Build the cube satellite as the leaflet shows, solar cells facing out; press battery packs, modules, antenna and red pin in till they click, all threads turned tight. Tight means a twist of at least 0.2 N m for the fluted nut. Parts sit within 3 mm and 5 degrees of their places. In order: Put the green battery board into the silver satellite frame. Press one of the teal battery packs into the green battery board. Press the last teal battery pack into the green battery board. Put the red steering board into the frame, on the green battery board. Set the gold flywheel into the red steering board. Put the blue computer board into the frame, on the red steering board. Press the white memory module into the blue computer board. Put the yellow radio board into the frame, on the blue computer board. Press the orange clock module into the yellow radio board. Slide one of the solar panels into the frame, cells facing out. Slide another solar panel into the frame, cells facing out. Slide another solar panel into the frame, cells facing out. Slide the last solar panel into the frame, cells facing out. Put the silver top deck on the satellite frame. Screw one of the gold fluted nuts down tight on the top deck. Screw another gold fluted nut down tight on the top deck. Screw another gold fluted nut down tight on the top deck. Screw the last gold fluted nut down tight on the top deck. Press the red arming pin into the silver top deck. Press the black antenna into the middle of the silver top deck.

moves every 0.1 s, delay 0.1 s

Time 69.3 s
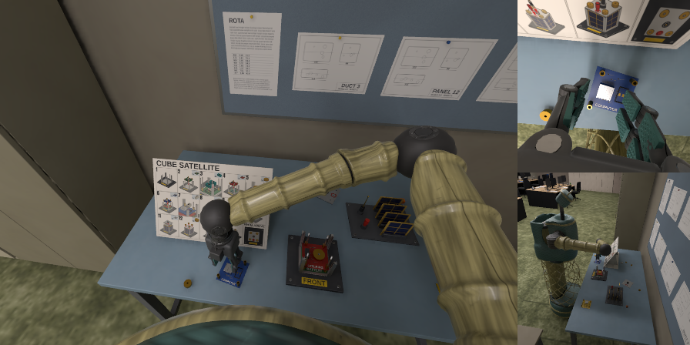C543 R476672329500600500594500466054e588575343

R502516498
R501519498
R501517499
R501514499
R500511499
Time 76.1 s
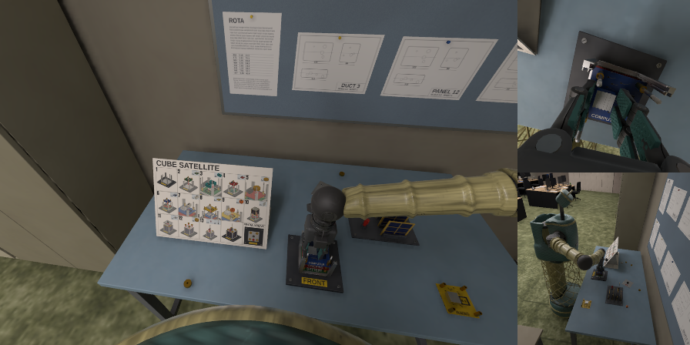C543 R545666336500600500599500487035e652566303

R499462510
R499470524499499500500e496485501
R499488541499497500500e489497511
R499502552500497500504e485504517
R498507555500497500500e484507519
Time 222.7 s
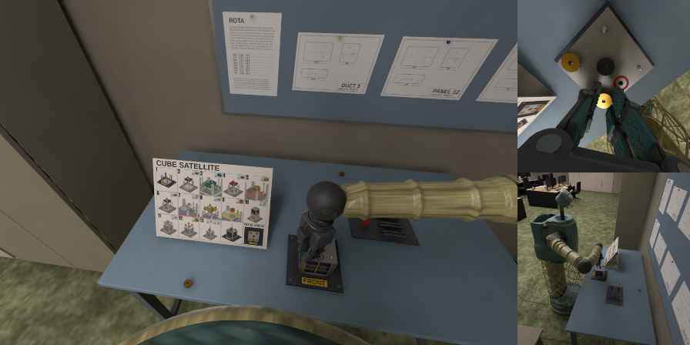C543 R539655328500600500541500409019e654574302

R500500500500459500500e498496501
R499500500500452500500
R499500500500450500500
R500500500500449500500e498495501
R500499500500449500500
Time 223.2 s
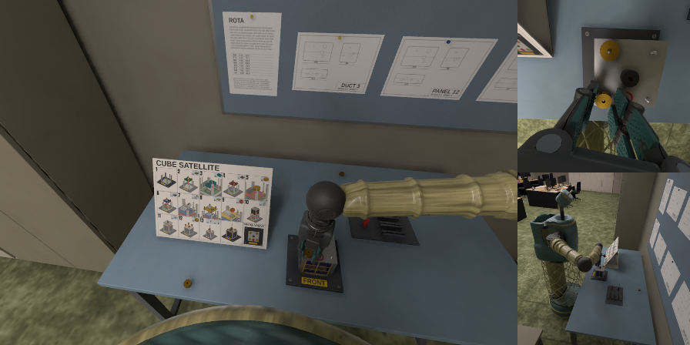C543 R539655328500600500595500470027e653571303

R500500500500449500500e498495501
R499500500500449500500
R499500499500449500500e499494501
R500499500500449500500
R500500500500449500500e500496500
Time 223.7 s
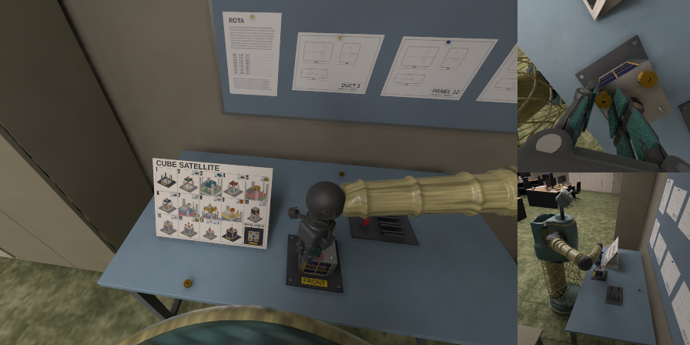C543 R539655328500600500578500563027e652568303

R499500500500449500500
R500500500500449500500e500495500
R500499500500449500500
R500500499500449500500e499496500
R499500500500449500500
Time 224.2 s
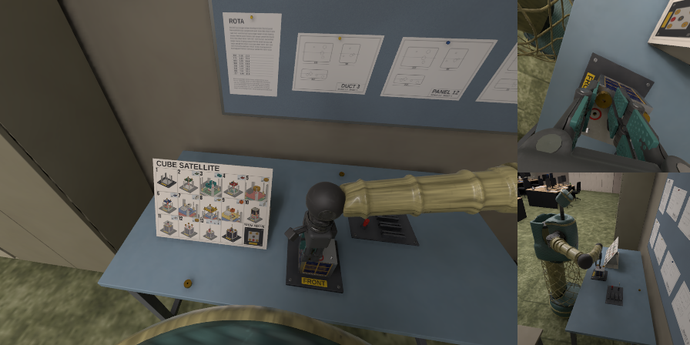C543 R539655328500600500491500600027e652565304

R499499500500449500500e498496501
R499499500500449500500
R500500500500449500500e499496500
R500500500500449500500
R500500500500450500500e500496500
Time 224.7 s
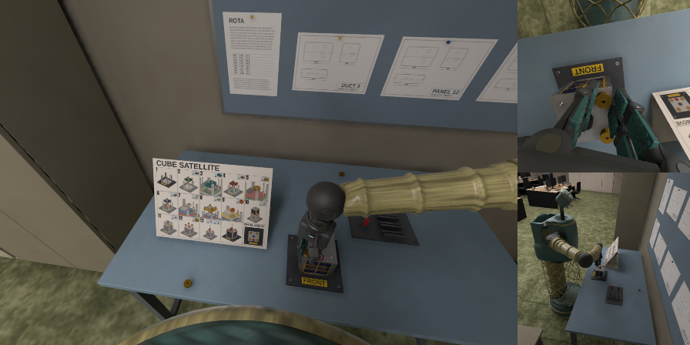C543 R539655328500600500417500556027e651562304

R500499500500451500500
R499500500500457500500e499497501
R499500500500468500485
R500500500500495500500
R500500500500522500500e501503499
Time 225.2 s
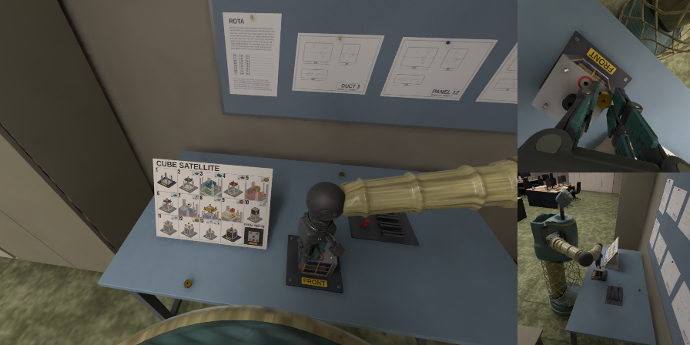C543 R539655328500600500403500476021e650560304

R500500500500539500500
R500500500500548500500e502505499
R500500500500551500500
R500499500500551500500e502505499
R500499500500551500500
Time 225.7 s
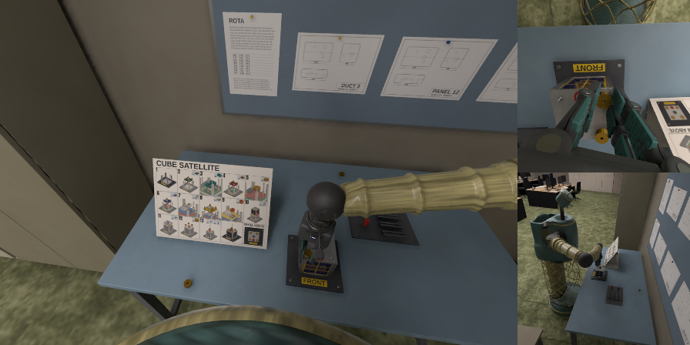C543 R539655328500600500415500553021e651562304

R500499500500551500500e502506499
R500499500500551500500
R500499500500551500500e502505499
R500499500499551500500
R500499500499551500500e502506499
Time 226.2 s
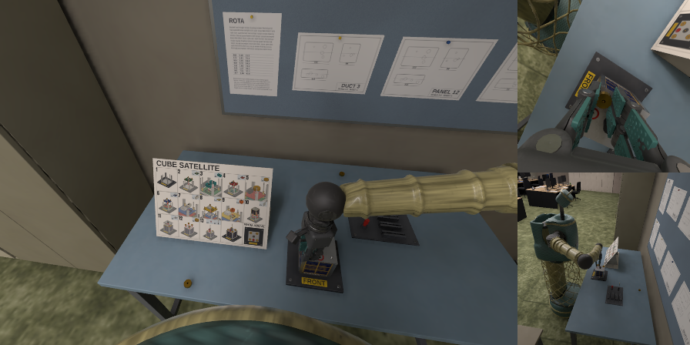C543 R539655328500600500497500600021e652565304

R500499500500551500500
R500499500500551500500
R500499500500551500500e501507499
R500499500500551500500
R500499500500551500500
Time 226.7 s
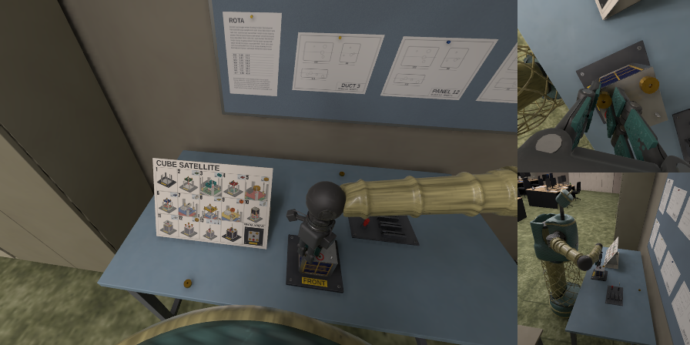C543 R539655328500600500582500558021e653568303

R500499500500551500500e502504499
R500499500500551500500
R500499500500551500500e501508499
R500499500500551500500
R500499500500551500500
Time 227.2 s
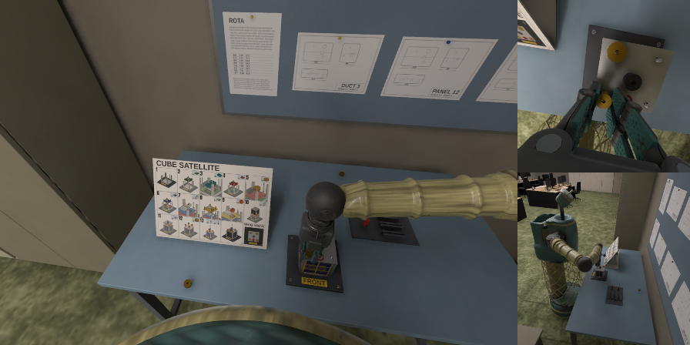C543 R539655328500600500593500465021e653571303

R499499500500550500500e500506500
R499499500500543500500
R499499500500533500500
R499499500500519500500
hold
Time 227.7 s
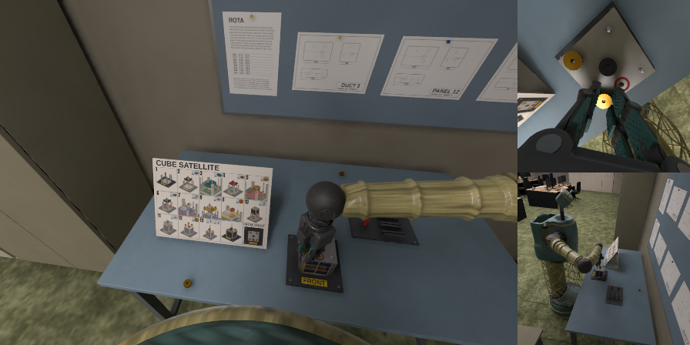C543 R539655328500600500544500410021e653573303

hold
R499499500500500500500
hold
R499499500500498500510
R499499500500486500506e500501500
R499499500500472500500
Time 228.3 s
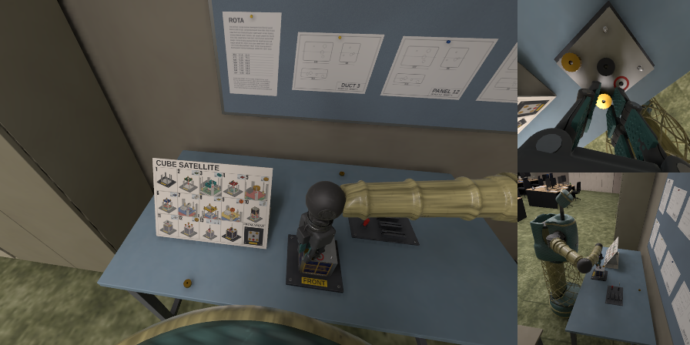C543 R539655328500600500540500408022e653573303

R500500500500460500500
R500500500500453500500e500497500
R500500500500450500500
R500500500500449500500
R500500500500449500500e500495500
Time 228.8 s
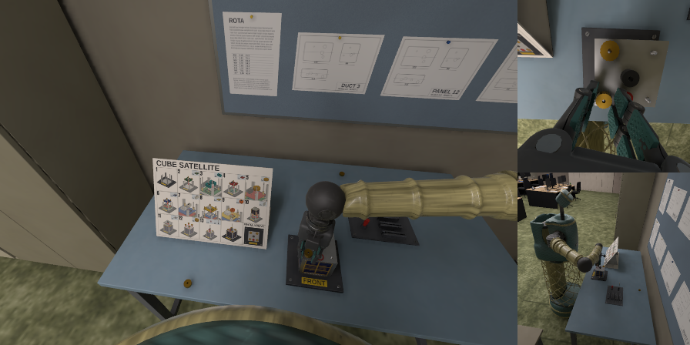C543 R539655328500600500596500471027e653571303

R499500499500450500500
R500500499500449500500
R500500500500449500500e500495500
R499499501500449500500
R500499500500449500500e499496500
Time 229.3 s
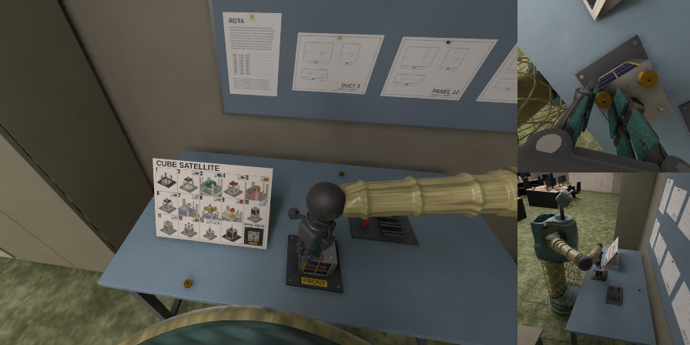C543 R539655328500600500578500563027e652568303

R500500500500449500500
R500500499500449500500
R499499500500450500500e499495501
R499500500500449500500
R500500500500449500500e500496500
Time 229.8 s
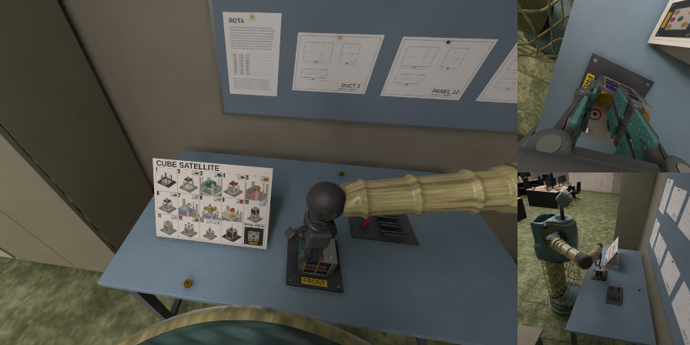C543 R539655328500600500491500600027e652565304

R500500500500449500500
R499500500500449500500e498495501
R499500500500449500500
R500499500500449500500e499496500
R500499500500450500500
